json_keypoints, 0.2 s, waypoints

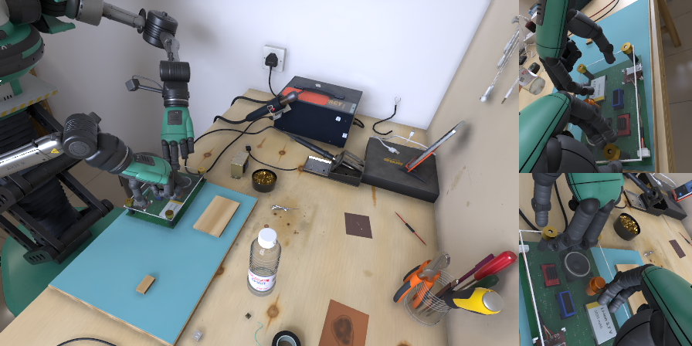R 548 -29 61, 1 -1 -100, 63 78 0, 47, tips 15 16 124, 24 78 125, 6 78 125, -10 41 65, -22 40 58. L 502 95 62, 1 0 -100, -52 85 0, 19, tips 15 -30 124, 23 -64 125, 6 -64 125, -10 -41 66, -22 -39 59. Base. Camera 926 -399 558, -27 72 -64, 91 41 7
{"right": {"points": [547.1, -28.4, 180.8, 526.9, -55.4, 60.9, 568.8, -3.2, 60.7], "thumb": [14.7, 16.3, 124.3], "index": [24.1, 78.2, 125.1], "middle": [6.3, 78.3, 125.0], "ring": [-9.6, 40.8, 64.7], "little": [-21.7, 39.8, 57.9]}, "left": {"points": [501.2, 94.5, 182.2, 492.2, 111.6, 62.2, 512.8, 78.2, 62.3], "thumb": [15.0, -29.7, 124.0], "index": [23.4, -64.1, 125.4], "middle": [6.2, -63.6, 124.7], "ring": [-9.6, -40.5, 65.6], "little": [-21.6, -39.0, 59.5]}, "base": [0.0, 0.0, 0.000]}

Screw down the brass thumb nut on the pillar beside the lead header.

{"right": {"points": [546.8, -29.5, 172.2, 526.0, -57.2, 52.4, 568.7, -4.0, 52.1], "thumb": [14.7, 15.2, 124.7], "index": [24.0, 78.6, 125.2], "middle": [6.3, 77.8, 125.0], "ring": [-9.6, 40.8, 64.8], "little": [-21.3, 39.8, 57.1]}, "left": {"points": [502.3, 94.3, 181.9, 486.4, 104.6, 61.8, 519.0, 83.1, 62.0], "thumb": [14.9, -29.9, 124.0], "middle": [6.1, -63.7, 124.7], "ring": [-9.5, -40.5, 65.9], "little": [-21.7, -39.5, 59.1]}}
